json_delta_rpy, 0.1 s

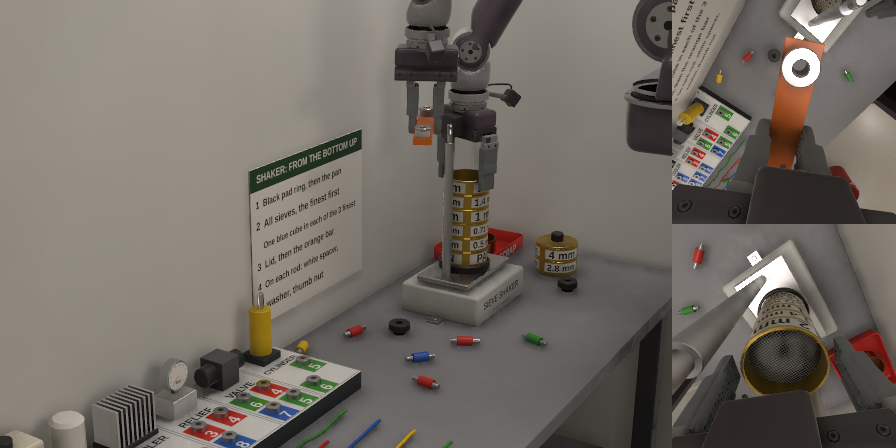R 456 14 237, 0 0 -100, 93 -38 0, 94. L 439 204 370, 1 0 -100, -90 -43 -1, 27. Base. Camera -358 1722 776, 51 -80 -32, -85 -53 -1

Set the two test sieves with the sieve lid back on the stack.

{"right": {"position": {"x": -6.2, "y": 0.2, "z": 11.8}}, "left": {"grip": 0.20}}
